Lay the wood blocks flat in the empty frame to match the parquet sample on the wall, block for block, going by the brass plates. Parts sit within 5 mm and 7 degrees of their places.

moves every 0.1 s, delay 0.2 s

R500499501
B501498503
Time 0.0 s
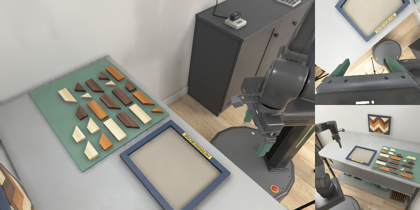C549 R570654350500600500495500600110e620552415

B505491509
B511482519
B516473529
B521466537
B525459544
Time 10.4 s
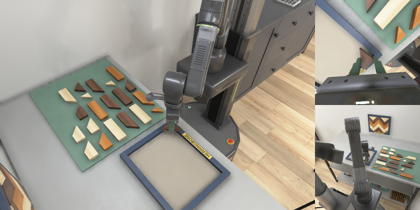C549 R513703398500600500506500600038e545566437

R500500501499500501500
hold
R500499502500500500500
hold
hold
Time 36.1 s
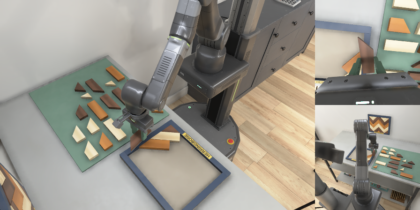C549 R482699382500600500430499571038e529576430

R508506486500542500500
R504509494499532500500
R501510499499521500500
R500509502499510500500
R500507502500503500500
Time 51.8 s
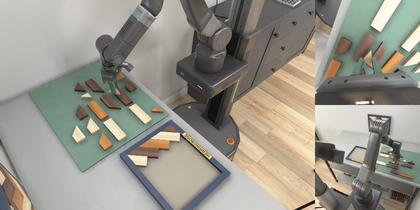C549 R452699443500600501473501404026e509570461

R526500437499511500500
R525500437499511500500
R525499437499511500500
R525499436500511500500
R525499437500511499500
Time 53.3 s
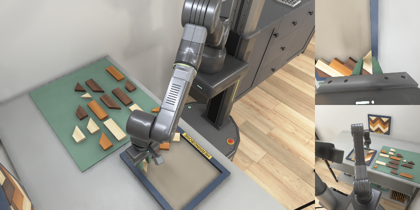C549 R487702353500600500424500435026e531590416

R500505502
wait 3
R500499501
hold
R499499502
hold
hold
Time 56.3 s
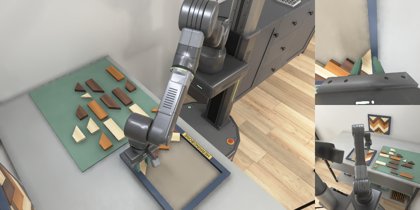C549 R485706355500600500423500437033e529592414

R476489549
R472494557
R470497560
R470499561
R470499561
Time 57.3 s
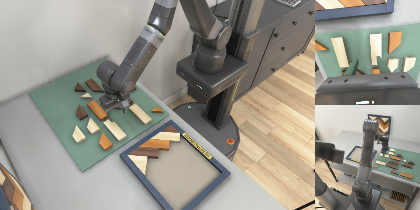C549 R457700412500600499423500437055e514576442

R475500553
R481502540
R488505526
R495508512
R499508503
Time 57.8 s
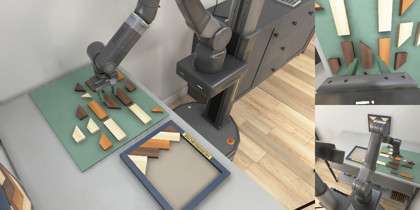C549 R444701438500600499423500437055e505574456

hold
R501501500
hold
hold
hold
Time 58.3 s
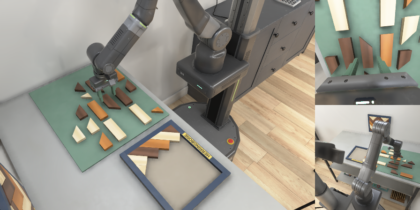C549 R443704440500600500423500437055e502576457

hold
R501499499
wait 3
R502509500
R502518500
R501518500
R500510500500499500475
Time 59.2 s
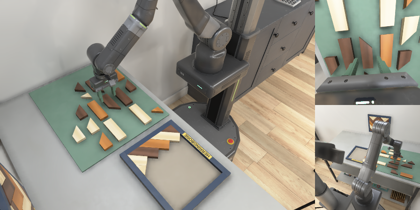C549 R443705440500600500423500437055e502577456

R501504500
R501500500500500501500
hold
hold
hold
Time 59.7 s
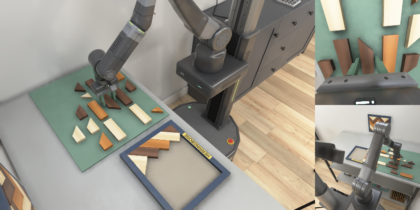C549 R443711440500600500423500436039e499580454

R501498501
R501490501
R502481499
R505477492500502500500
R511478483500504500500
R519483470500507500500
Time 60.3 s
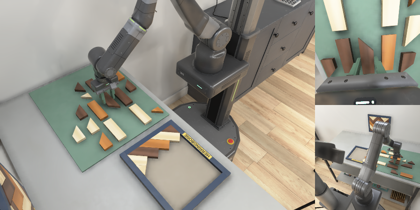C549 R443707440500600500423500436038e501578456

R526488459500510500500
R530493451500511500500
R532497448500512499500
R533499448500512499500
R532499447499512500500
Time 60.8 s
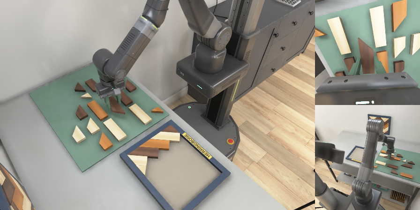C549 R454699422499600500414500448038e512573449

R532499448499512500500
R533500448499512500500
R533500448500512500500
R532499447500512500500
R532499448499512500500
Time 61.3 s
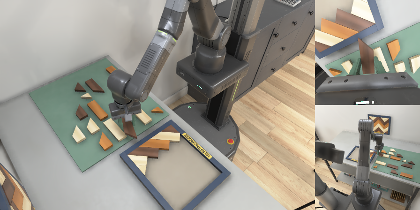C549 R471699393500600500405500469038e522576435

R531499449499513500500
R530500451499513499500
R528501455499512499500
R521503467499511500500
R514506479500510500500
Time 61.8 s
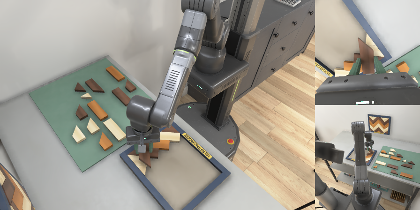C549 R488699364500600500400500492038e532583421

R506508491500508500500
R502510498499505500500
R500509501499503500500
R500507502
R500503501
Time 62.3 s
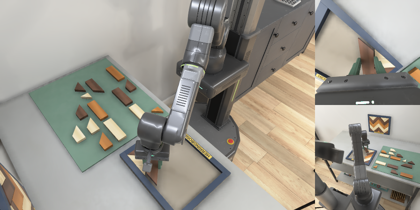C549 R494703353500600500400500509038e535589415

hold
hold
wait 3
R499498503
hold
hold
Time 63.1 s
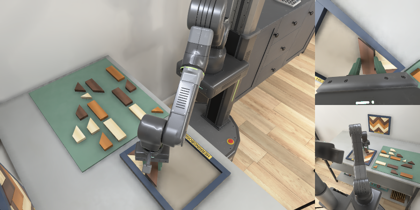C549 R494705353500600500400500510038e535590414

hold
R500504501
R500507501
R497507502
R494505504
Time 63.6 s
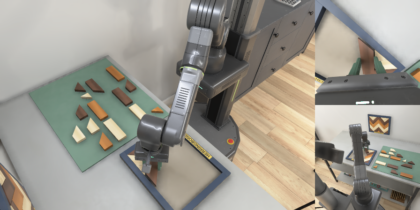C549 R494706353500600500400500510038e535590414

R496503503
R499501502500499500510
R500500501500499500506
R500499501500500500500
hold
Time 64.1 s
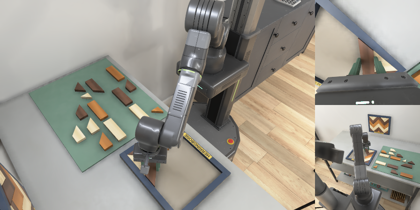C549 R493709354500600500400500509038e533592413

R500499501
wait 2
R500493501
R499487503500500500511
R494483509500498500500
R486483518500495500500
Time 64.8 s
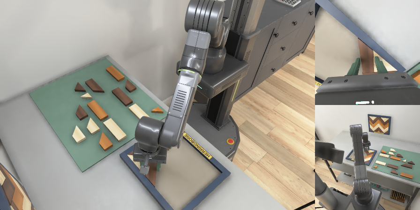C549 R492708354500600500400500509044e533591413

R475485531500492500500
R466489542500490500500
R460494549500488500500
R457497552500486500500
R456499553500486500500
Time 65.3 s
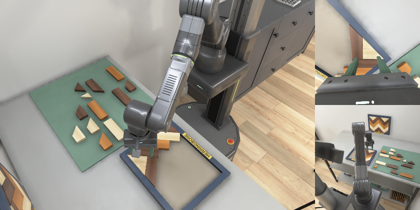C549 R482701366500600500400500498055e529584422

R457499554500486501500
R457499553500486501500
R456499553500486500500
R456500553500487500500
R457500552501487501500
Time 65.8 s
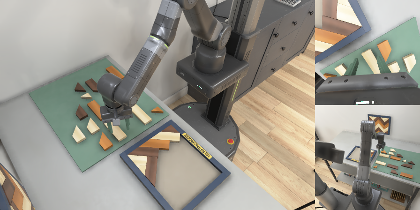C549 R461700392500600500403500475055e515580436

R460499550501486501500
R463500546500486500500
R472502535500487500500
R482505522500488501500
R492507510501491501500
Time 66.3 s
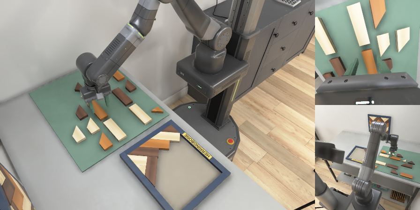C549 R438700420500600500413500451055e502581449

R498508503501494500500
R501505500500497500500
hold
hold
hold
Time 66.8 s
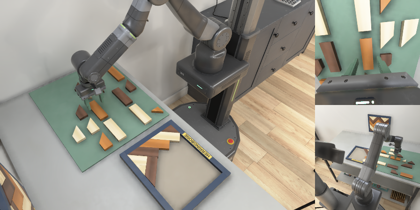C549 R431704428500600500423500437055e497584451

hold
hold
R502499499
R502500499
hold
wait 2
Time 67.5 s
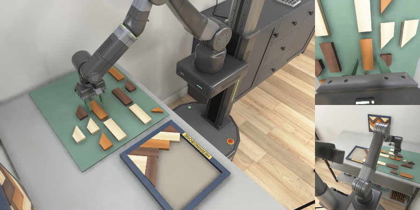C549 R431704428500600500423500437055e497584451

R501509500
R500518501
R500518501
R501510500500500501474
R502504500
R501500500
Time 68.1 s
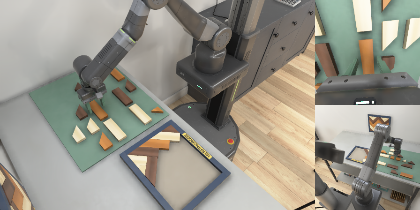C549 R431710428500600500423500437055e495587449

hold
hold
hold
R501497500
R501489500
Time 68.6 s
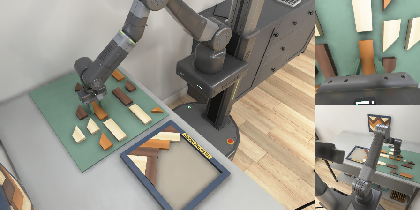C549 R431711428500600500423500437038e495588449

R502481500
R507477495500501500500
R515478487500504500500
R527483476500507500500
R536488468500510499500
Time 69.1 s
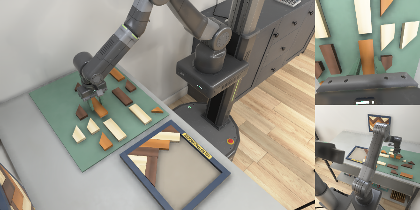C549 R433703426500600500422500438038e498584450

R542493462500511500500
R545497460500512500500
R546499459500512500500
R546499459499512500500
R546499459499512499500
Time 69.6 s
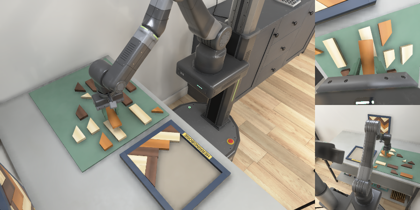C549 R451699409500600501412500452038e511578443

R545499460500512499500
R545499460500512500500
R546499459499512500500
R546499459499512500500
R545500460500512499500
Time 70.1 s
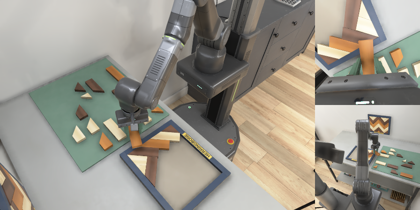C549 R478699384499600500403500476038e525577432

R542500462500512499500
R538500465499512500500
R530503475499512500500
R520506484499511500500
R509509493499508499500
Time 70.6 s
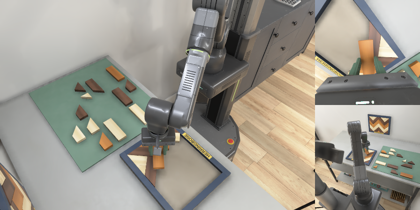C549 R501700363499600500400499498038e538580422

R502510499500505499500
R499509501
R500506501
hold
R500500502
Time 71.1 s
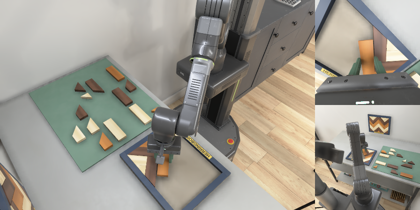C549 R504705359500600500400500509038e540583418

hold
R500499501
hold
hold
R500499502
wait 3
R499503502500501501500
R499507502
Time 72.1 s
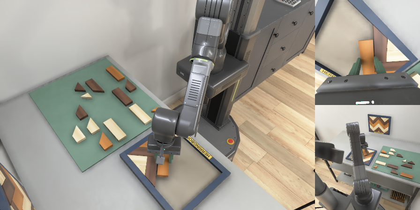C549 R504705360500600500400500509038e540584417

R499507503
R498505504
R498503504
R499501502499500500510
R500500502500501500506
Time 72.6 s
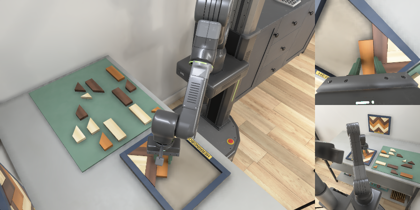C549 R504709361500600500401500510038e540585416

hold
R500499502500500500500
hold
hold
hold
